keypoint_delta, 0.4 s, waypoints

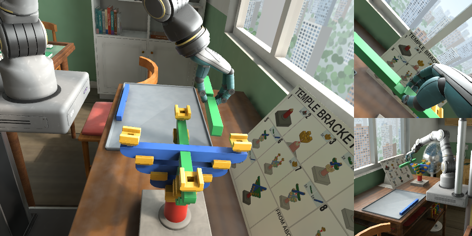R 96 227 477, 3 100 0, 100 -3 2, 14, tips 13 26 104, 19 52 105, 5 52 105. Base. Camera 493, 5 51 86, 100 -10 0

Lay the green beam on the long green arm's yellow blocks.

R458478393517500501489500502t499511497i500496499m500494497 B500500500
